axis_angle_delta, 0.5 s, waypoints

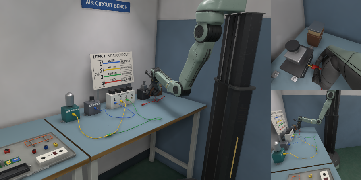R 267 -591 864, 47 -10 -87, -75 -57 -34, 0, tips 19 43 128, 24 68 130, 8 54 76, -13 52 68. Base. Camera 616 1113 1413, -13 -95 -28, -99 12 3

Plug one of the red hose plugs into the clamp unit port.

position: -3.2 3.3 0.3; rotation: 0.55 0.34 0.76 11.2; thumb: 0.8 2.9 -1.8; index: 0.7 -2.8 -2.1; middle: 0.0 0.0 0.0; ring: 0.0 0.0 0.0
base: 0.0 0.0 0.0
